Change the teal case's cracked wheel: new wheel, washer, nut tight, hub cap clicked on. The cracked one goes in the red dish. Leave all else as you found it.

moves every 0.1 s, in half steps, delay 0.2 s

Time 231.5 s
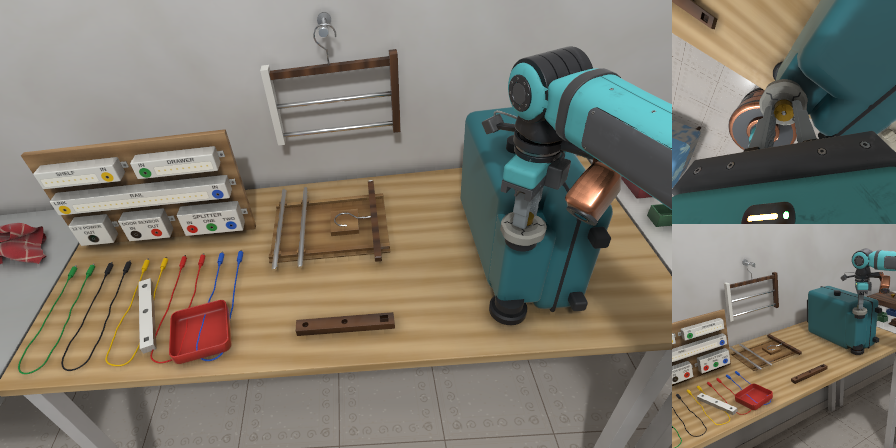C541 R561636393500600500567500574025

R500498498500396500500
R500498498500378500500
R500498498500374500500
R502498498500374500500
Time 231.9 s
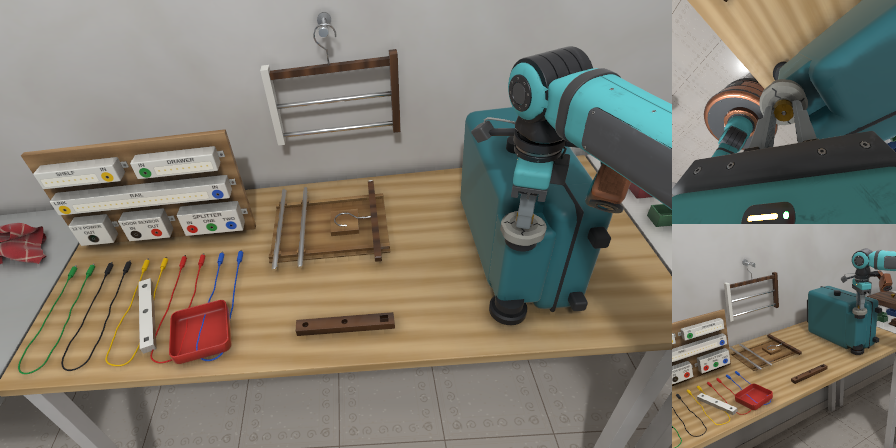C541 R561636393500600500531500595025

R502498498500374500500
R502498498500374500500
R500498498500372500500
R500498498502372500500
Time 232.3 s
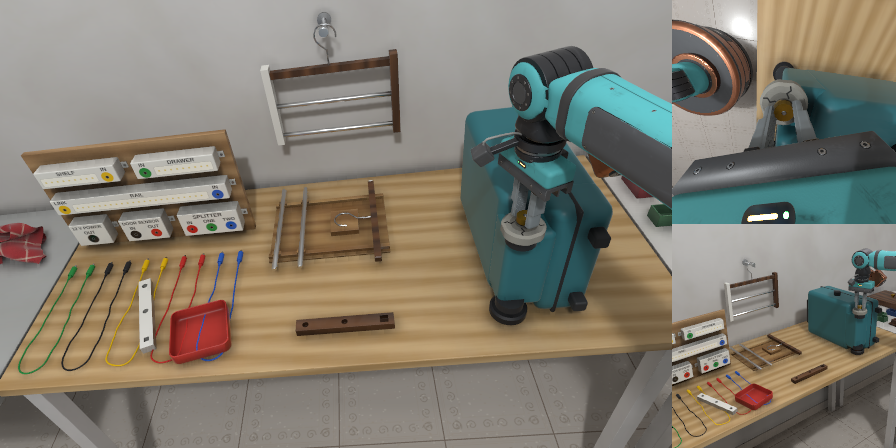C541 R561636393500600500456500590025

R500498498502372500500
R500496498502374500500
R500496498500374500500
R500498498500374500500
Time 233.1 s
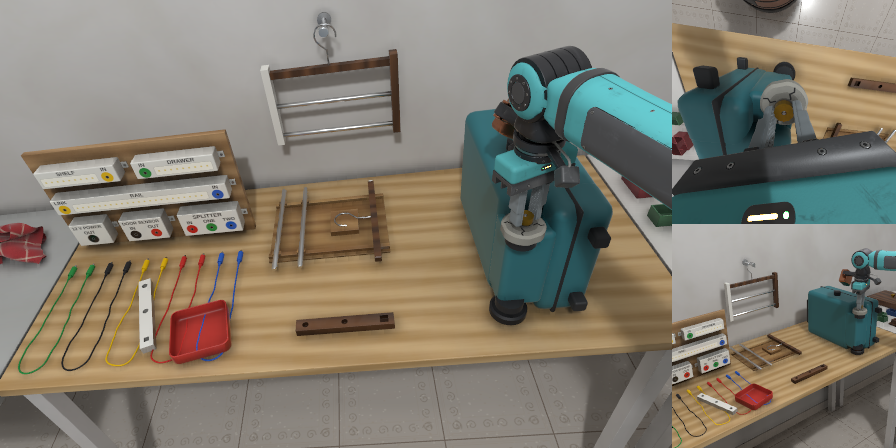C541 R561636393501600500410500456025

R500496498500374502500
R500498498500374502500
R500498498500372500500
R500498498500372500500
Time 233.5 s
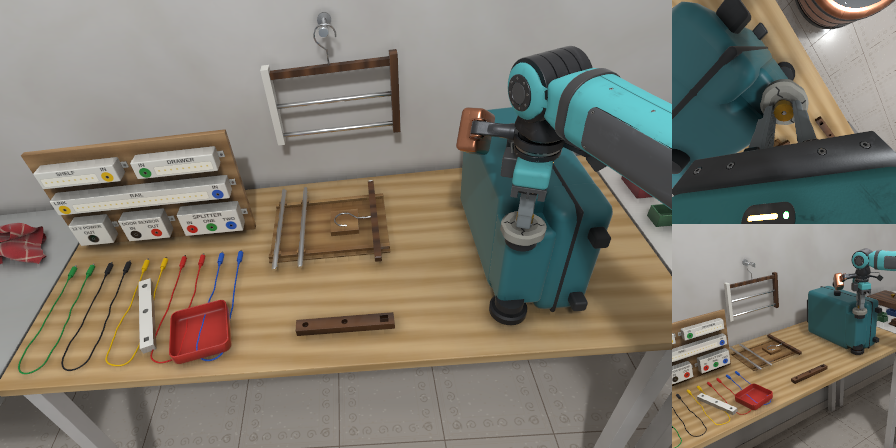C541 R561636393500600500468500405025

R500498498500372500500
R500498498500374500500
R500498498500374500500
R500498498498372500500
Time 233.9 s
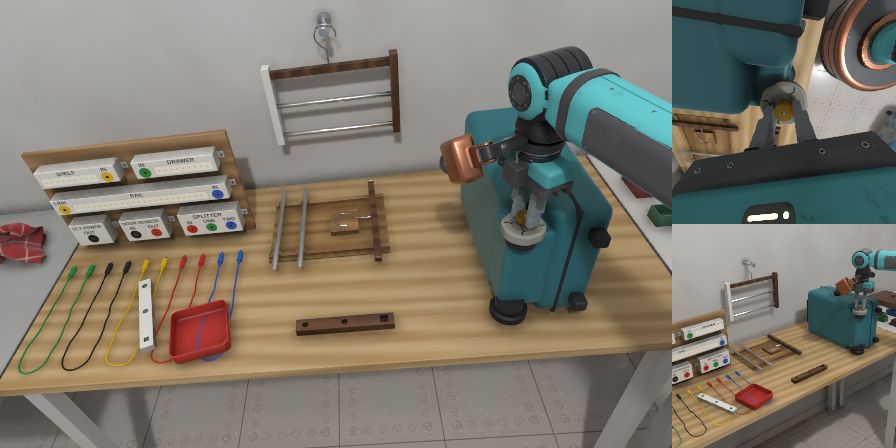C541 R561636393500600500536500407025

R500498498498372500500
R500496498500372500500
R500496498500396500500
R500498498500438500500
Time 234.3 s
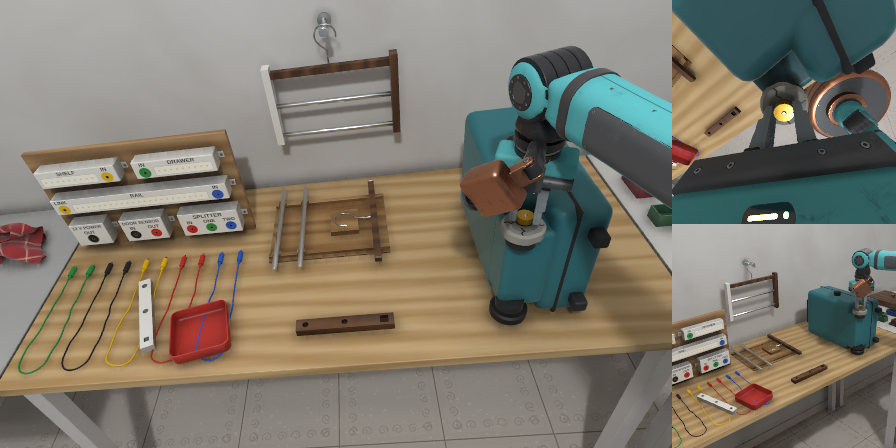C541 R561636393500600500595500468025

hold
hold
hold
R500498498500500500510
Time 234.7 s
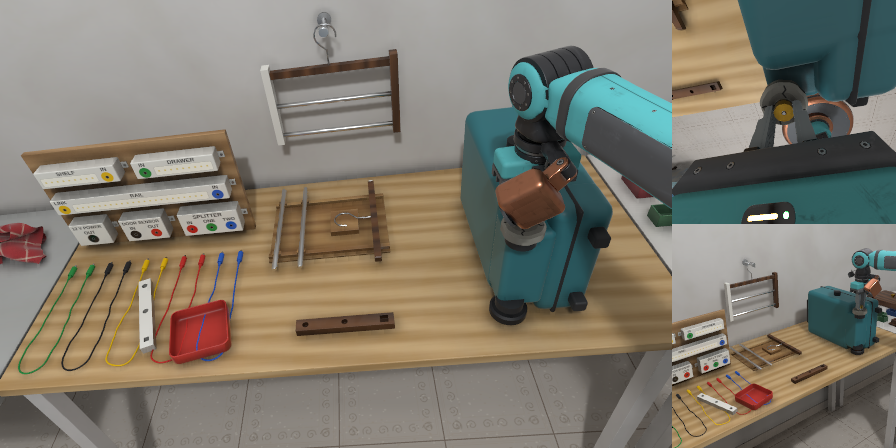C541 R561636393500600500600500505025

R500498498500500500508
R502496498500508500500
R502496498500544500500
R502498498500586500500
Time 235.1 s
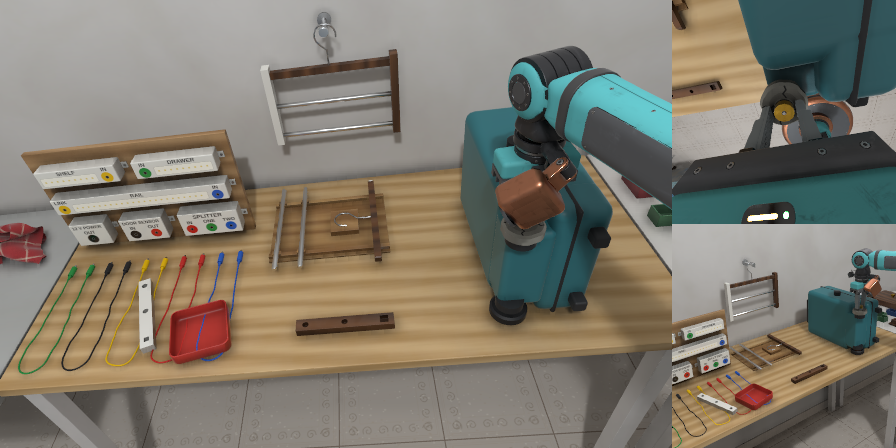C541 R561636393500600500600500505033

R500498498500614500500
R500498498500624500500
R500498498500626500500
R500498498500628500500
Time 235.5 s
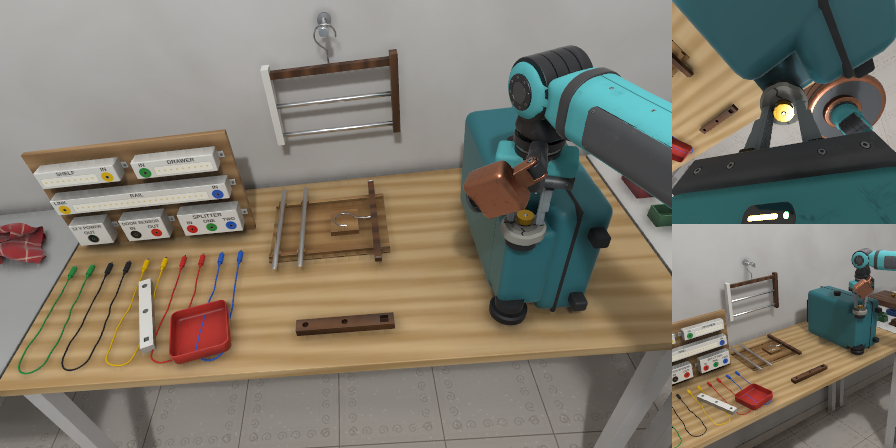C541 R561636393500600500589500455033

R500498498502628500500
R500498498502628500500
R500498498502626500500
R500498498500626500500
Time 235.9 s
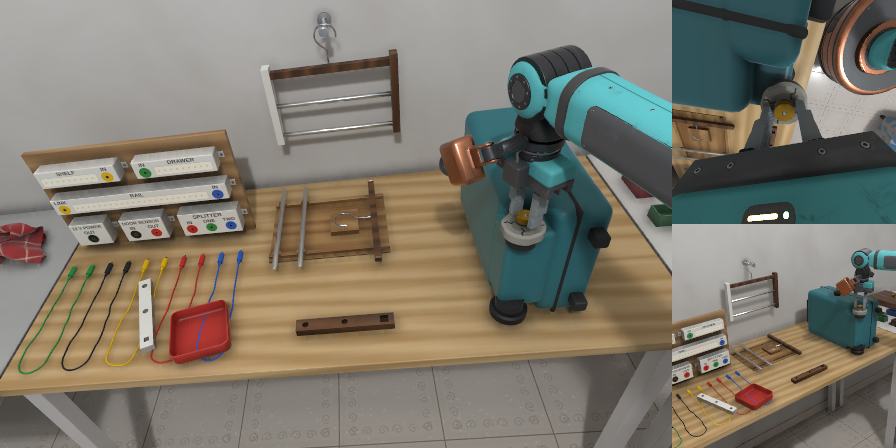C541 R561636393500600500531500405033

R500498498500626500500
R502498498500628500500
R502498498502628500500
R500498498502628500500
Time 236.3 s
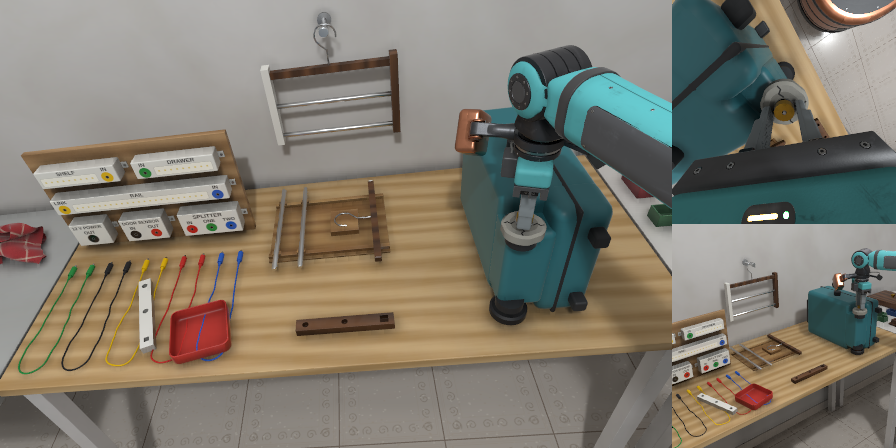C541 R561636393500600499455499411033

R500496496502626500500
R500496498500626500500
R500498498500626500500
R500498498500628498500
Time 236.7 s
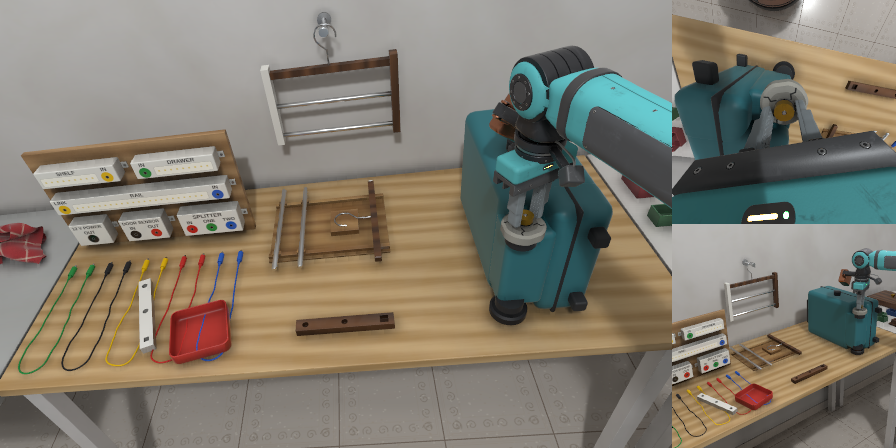C541 R561636393500600500405500469033

R500498498500628498500
R500496498500628500500
R500498498500626500500
R500498498500626500500
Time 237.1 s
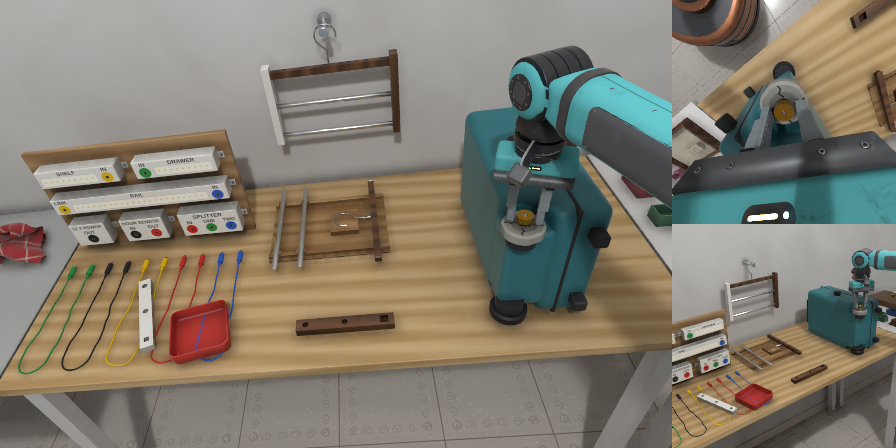C541 R561636393500600500411500545033

R500498498498626500500
R500498498500628500500
R502498498500628500500
R502498498500626500500
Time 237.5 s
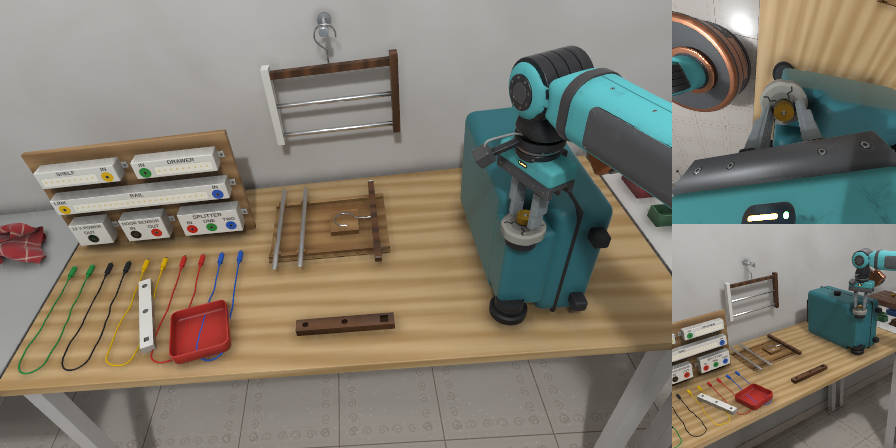C541 R561636393500600500469500595033

R500498498498626500500
R500498498498620500500
R500498498500584500500
R500498498500542500500
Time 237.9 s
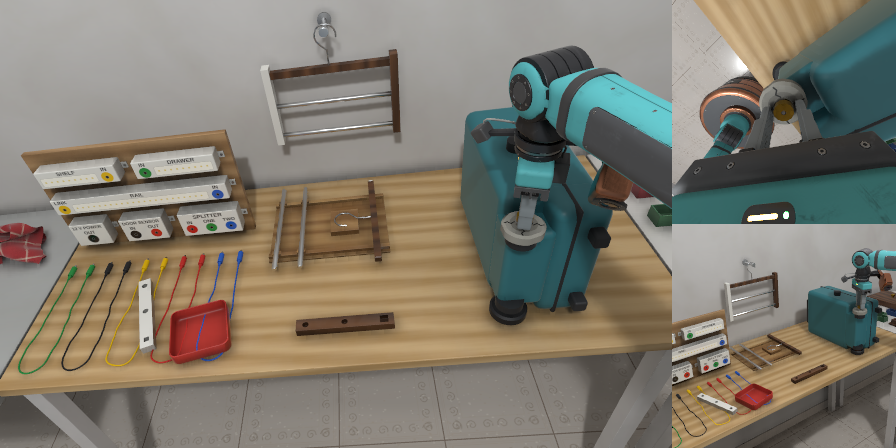C541 R561636393500600500545500589033

hold
R500498498500502500467
hold
hold
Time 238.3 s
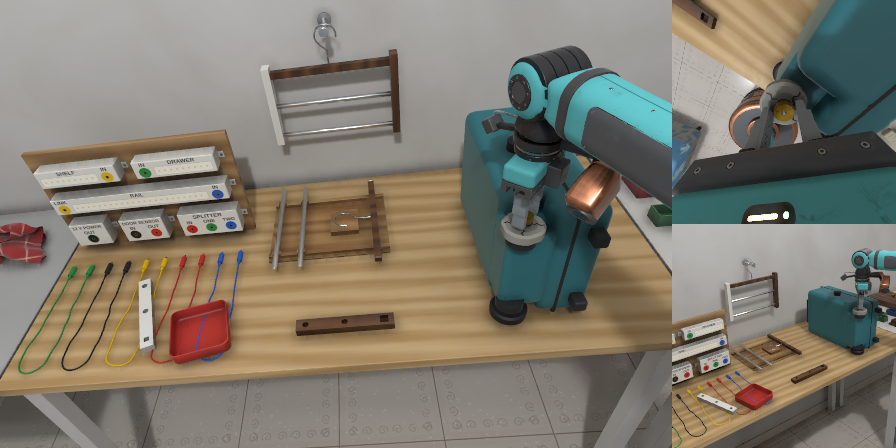C541 R561636393500600500568500574033

hold
R502496498500492500500
R502496498500456500500
R502496498500414500500
R502496498500384500500
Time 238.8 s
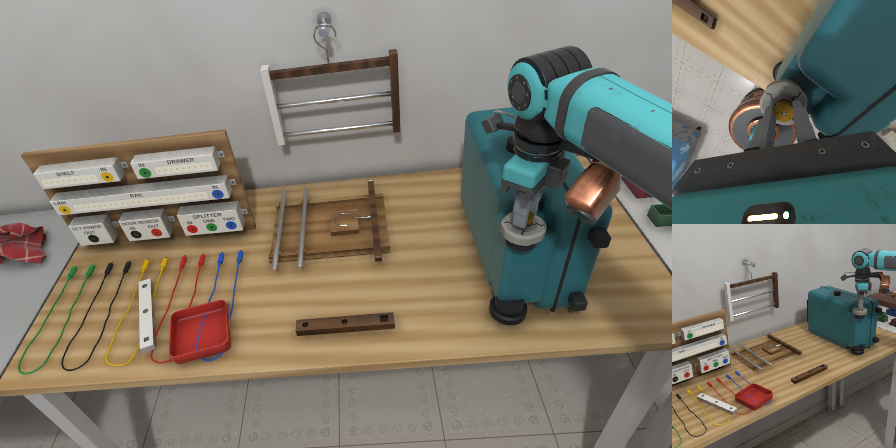C541 R561636393500600500567500574025

R502496498500374500500
R502496498500374500500
R500496498500374500500
R500496498500374500500
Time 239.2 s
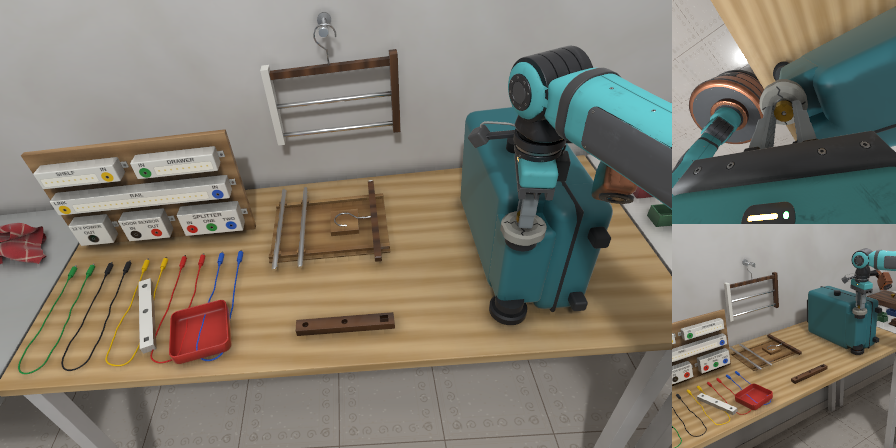C541 R561636393500600500513500599024

R500496498500372500500
R500496498500372500500
R500496498500372500500
R502496498500372500500
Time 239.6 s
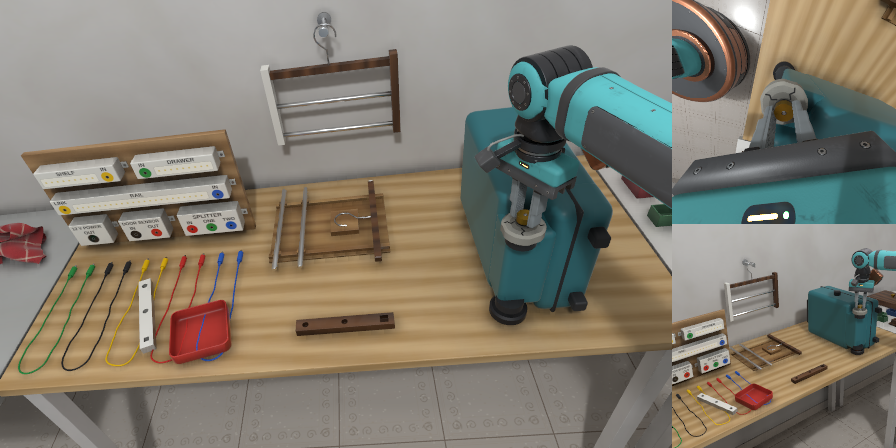C541 R561636393500600500439500579024

R500496498500374502500
R500496498500374502500
R500496498500374502500
R500496498500372502500
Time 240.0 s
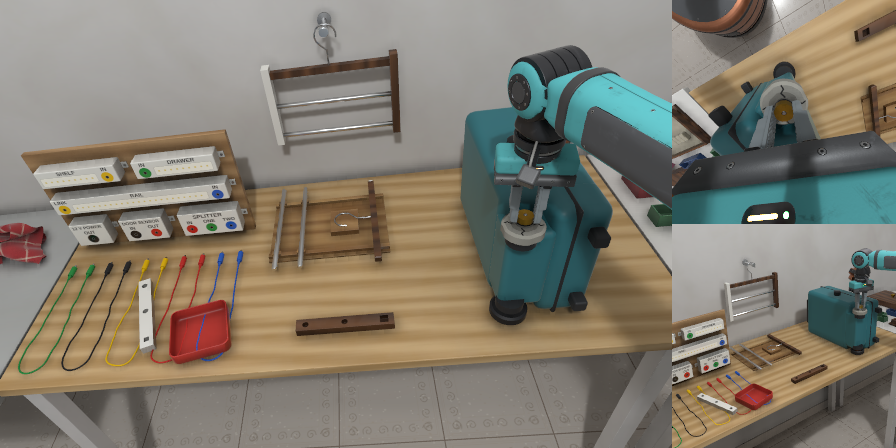C541 R561636393500600500401500513024

R500496498500372502500
R500496498500372502500
R500496498500374502500
R500496498500374502500
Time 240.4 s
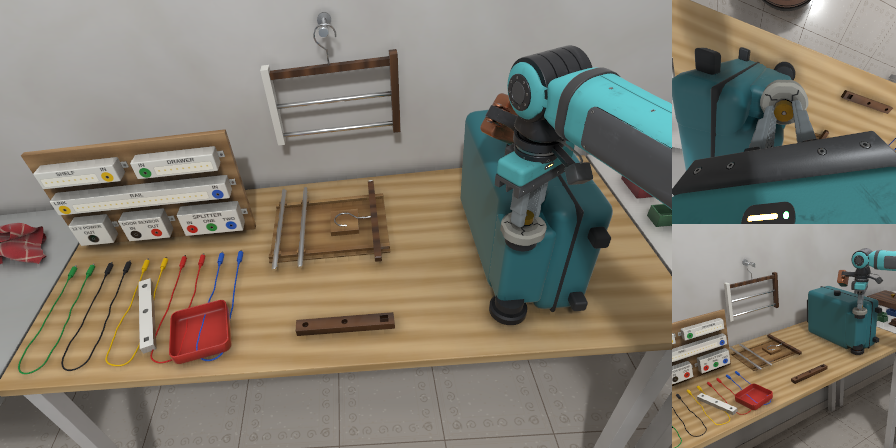C541 R561636393501600500421500439024

R500496498500372502500
R500496498500372500500
R500496498500372500500
R500496498498374500500
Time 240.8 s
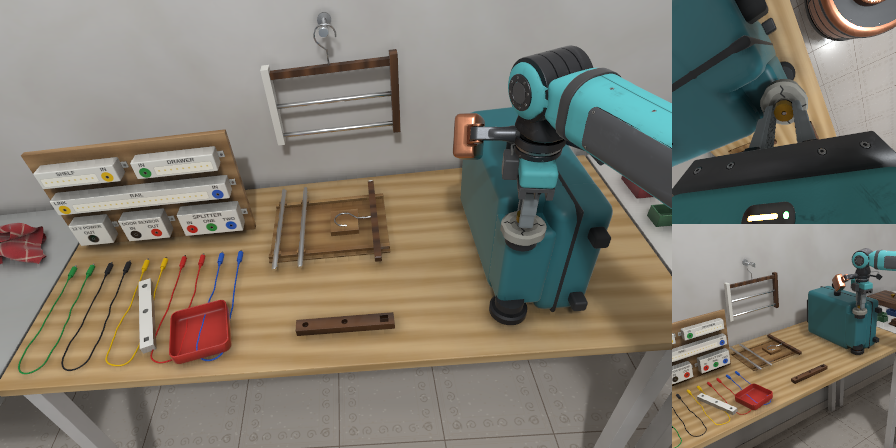C541 R561636393500600500487500401024

R500496498498374500500
R500496498500374500500
R500496498500372500500
R500496498500372500500
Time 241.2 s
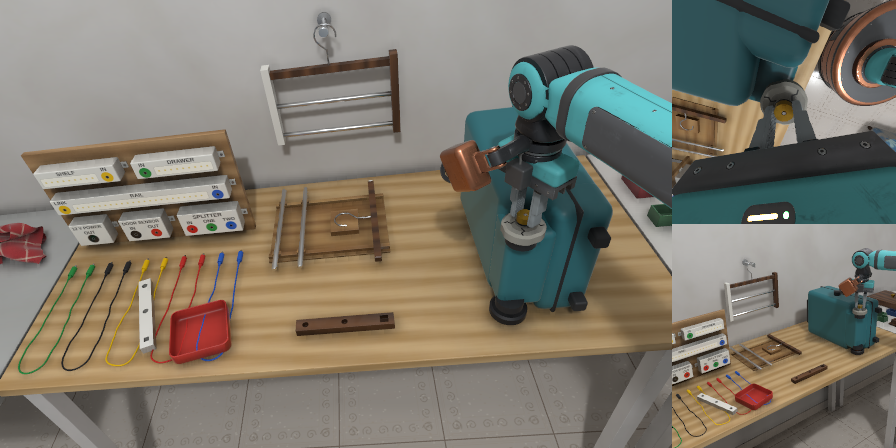C541 R561636393500600500561500421024

R500496498500380500500
R500496498500416500500
hold
hold
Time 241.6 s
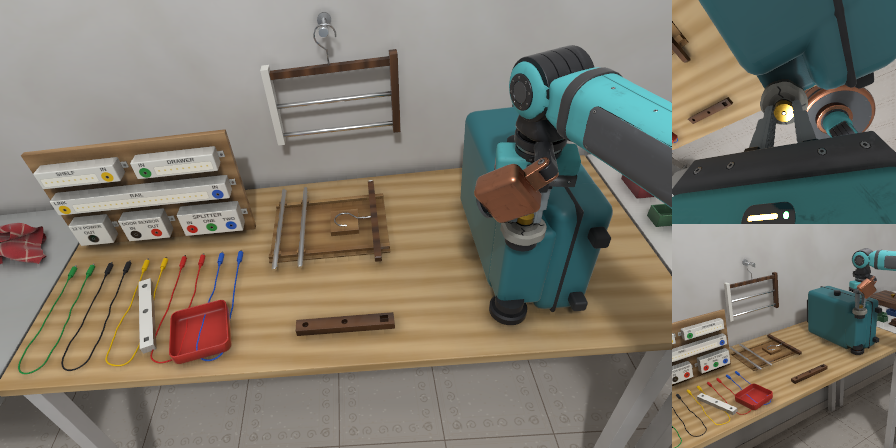C541 R561636393500600500599500486024

hold
hold
R500496498500500500510
R500496498500500500509
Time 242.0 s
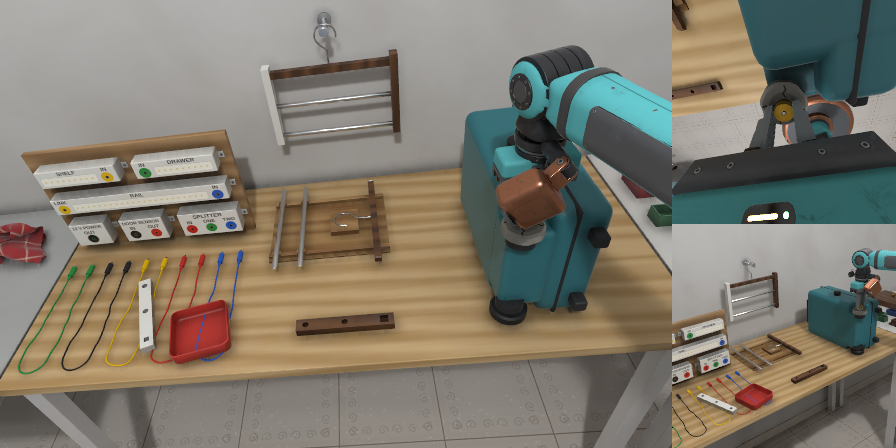C541 R561636393500600500600500504024

hold
hold
R502500498500524500500
R502498498500564500500
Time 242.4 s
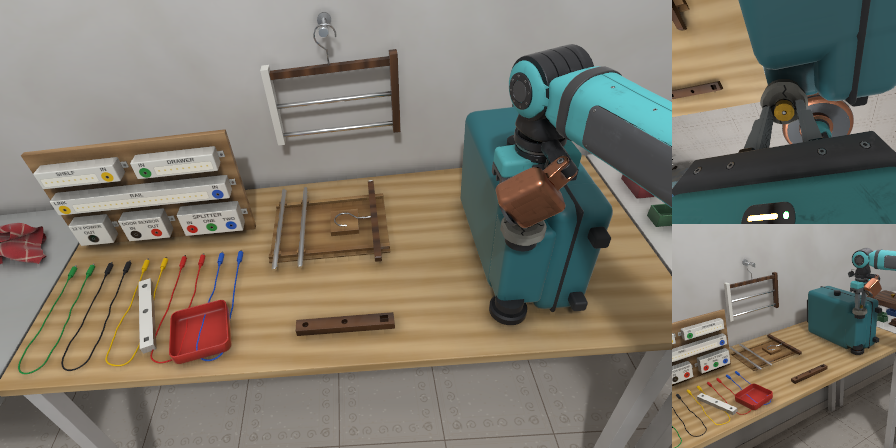C541 R561635393500600500600500504033

R500498498500602500500
R500498498500622500500
R500498498500626500500
R500498498500628500500
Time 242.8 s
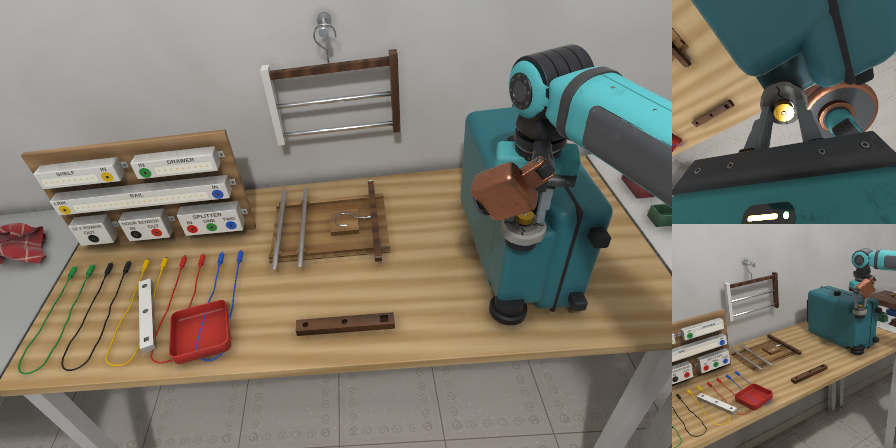C541 R561635393500600500593500464033

R500498498500628500500
R500498498500628500500
R502498498502626500500
R502498498502626500500
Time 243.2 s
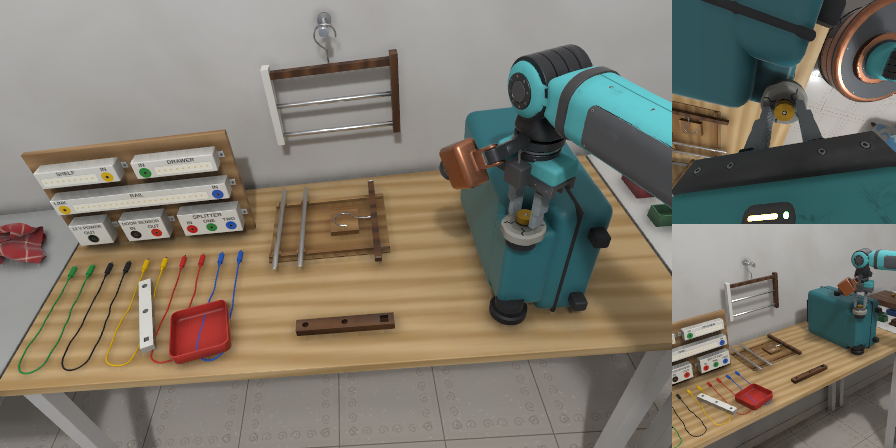C541 R561636393500600500540500408033

R500498496502626500500
R500498498500628500500
R500498498500628500500
R500498498500626500500
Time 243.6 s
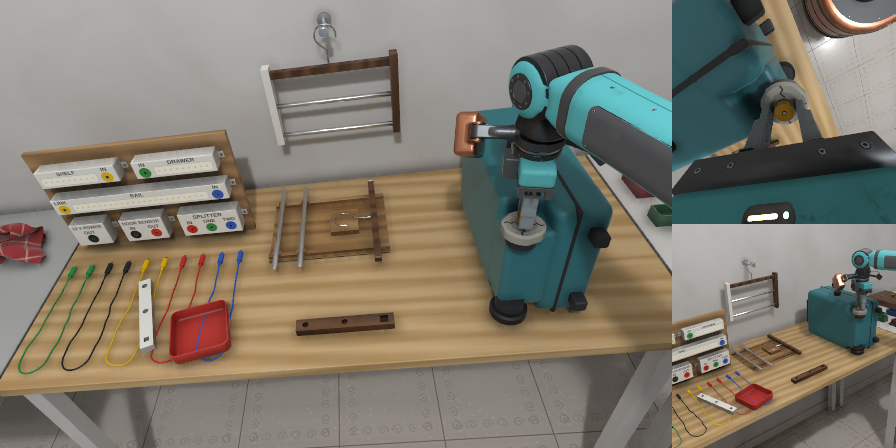C541 R561636393500600500464500407033

R500498498502626500500
R500496498502626500500
R500496498500628500500
R500498498500628500500
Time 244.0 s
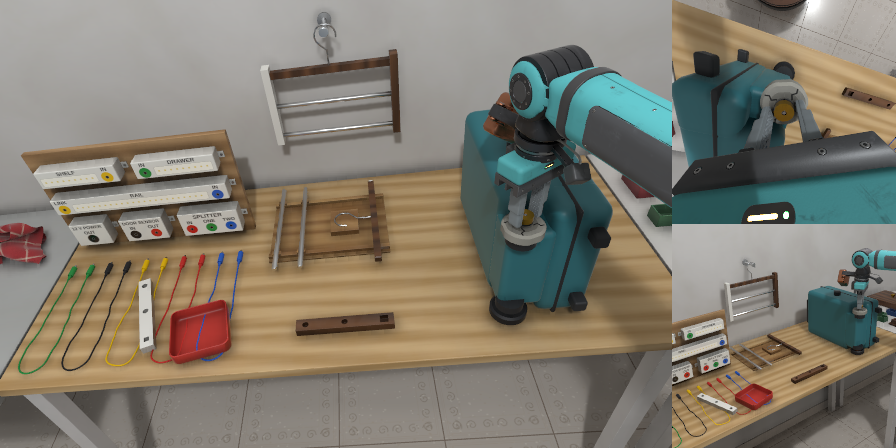C541 R561636393500600500409500459033

R500498498500628498500
R502498498500626498500
R500498498500626500500
R500498498500626500500
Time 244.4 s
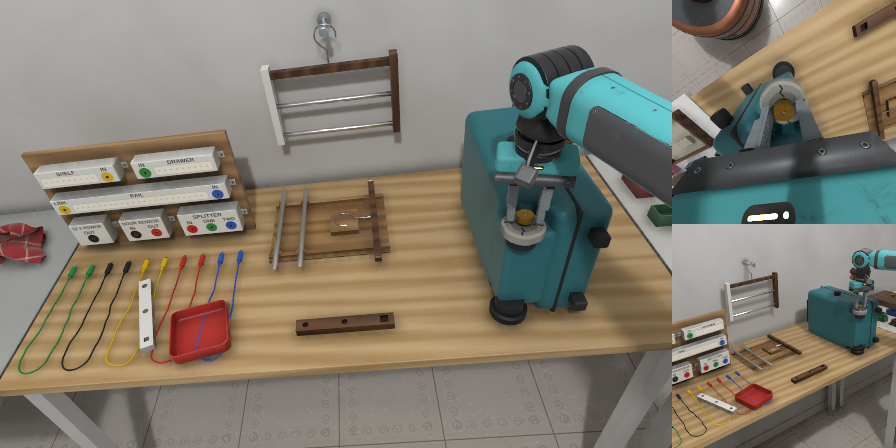C541 R561636393500600500407500536033

R500498498500628500500
R500498498498628500500
R500498498498626500500
R500498498500626500500
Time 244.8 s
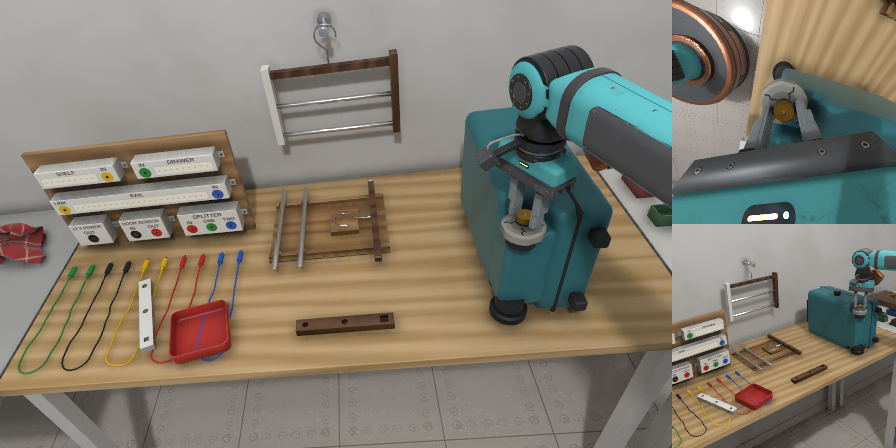C541 R561636393500600501460500592033

R500496498500626500500
R502496498500628500500
R502498498500604500500
R500498498500562500500
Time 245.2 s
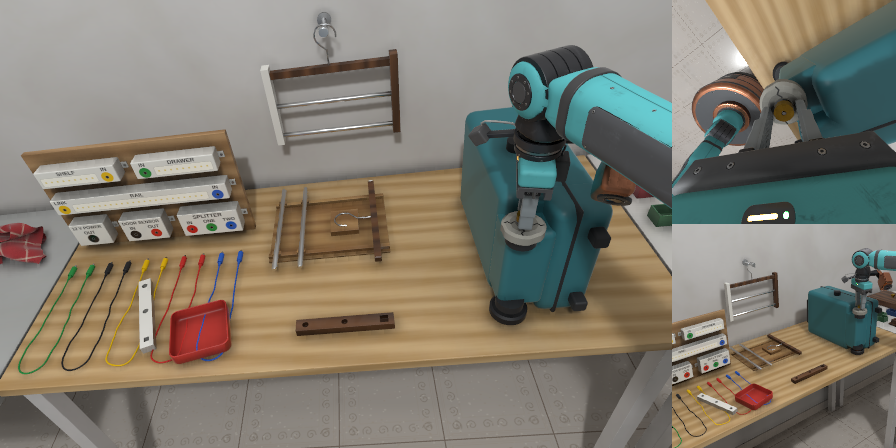C541 R561635393500600500536500593033

hold
R500498498
R502498498500500500467
hold
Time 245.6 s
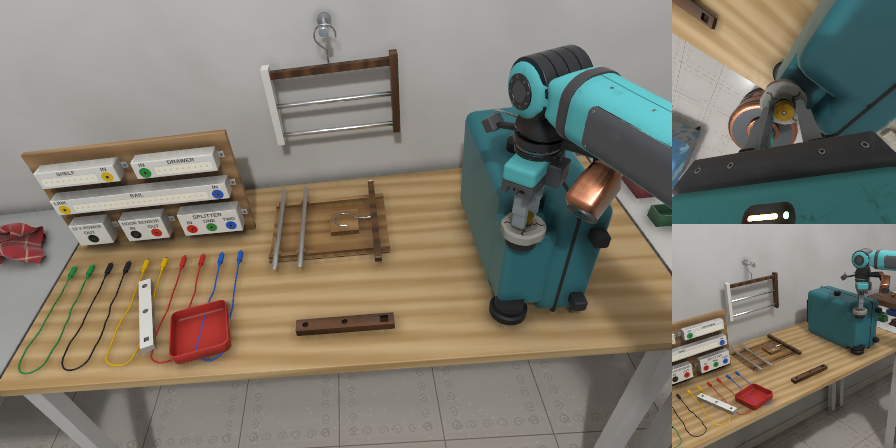C541 R561635393500600500568500574033

hold
R500498498
R500498498500476500500
R500498498500434500500
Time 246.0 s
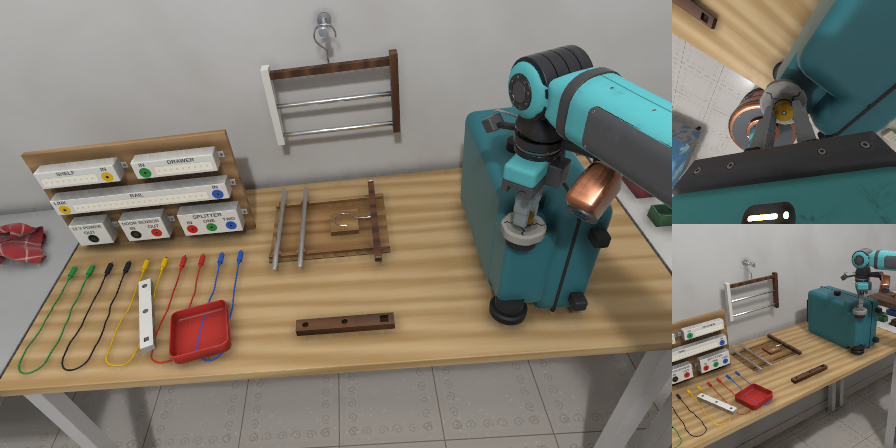C541 R561636393500600500567500574024

R500498498500396500500
R500498498500378500500
R500498498500374500500
R500498498500374500500
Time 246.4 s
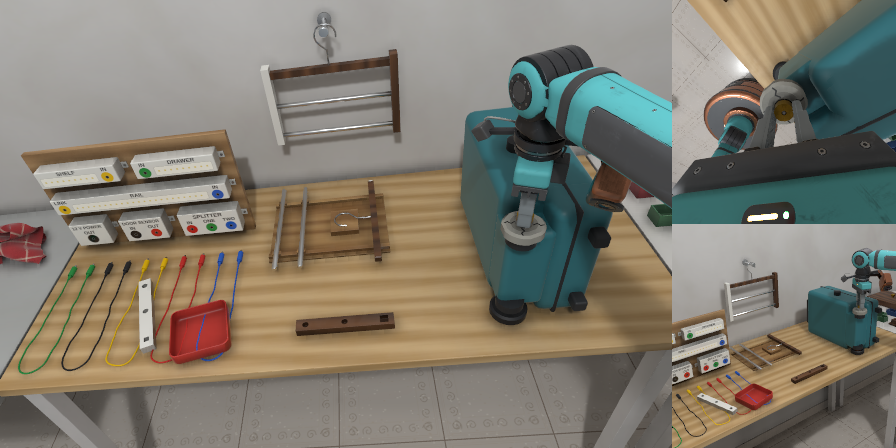C541 R561636393500600500531500595024

R500498498500374500500
R500498498500374500500
R500498498500372500500
R500498498500372500500
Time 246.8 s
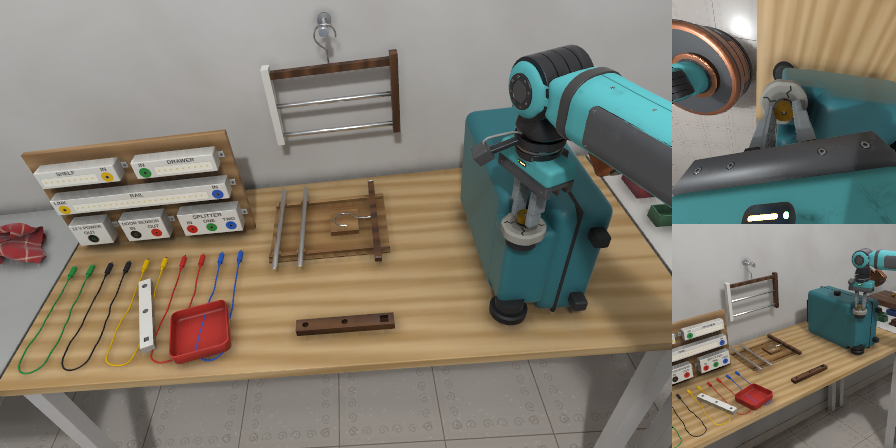C541 R561636393500600500456500590024

R500498498500372500500
R500498498500374500500
R500498498500374500500
R500498498500374500500
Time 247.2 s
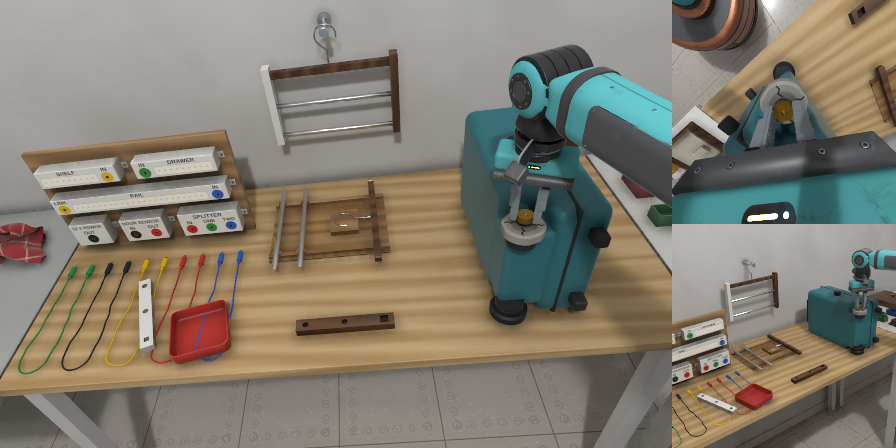C541 R561635393500600500405500532024

R500498498500372500500
R500498498500372500500
R500498498500372500500
R500498498500374500500
